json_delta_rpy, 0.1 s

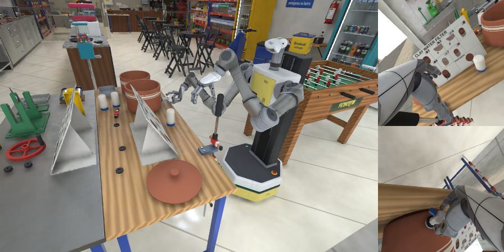R 708 -339 848, 100 2 -1, -2 66 -75, 26, tips 14 21 134, 16 80 135, 7 47 80, -11 43 71. L 658 151 1054, 0 0 -100, -100 0 0, 104, tips 9 10 133, 25 -112 135, 6 -113 135, -11 -113 131. Base. Camera 1102 976 1481, -34 -77 -54, -92 38 4

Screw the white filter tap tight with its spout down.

{"base": {"forward": -13.5, "left": -0.9, "turn_left": 0.0}}
